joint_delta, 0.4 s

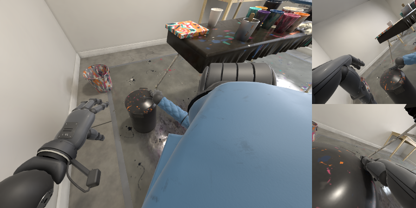R joints 14 13 25 96 -20 -56 73, 502 -574 326, 24 -10 -97, 18 -97 15, 0, tips 67 95 79, 27 83 105, 6 85 111, -16 79 105. L joints 70 9 -61 124 30 -61 21, 511 -156 663, 19 -49 -85, -34 78 -53, 96, tips 17 13 122, 29 -106 123, 6 -107 125, -18 -107 121. Torso joints 7. Camera 272 -70 985, 24 -56 -79, -92 -39 0

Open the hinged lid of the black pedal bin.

R444500457613373483571500t499501500i500497499m500500500r500500500 L494467480463477523493500
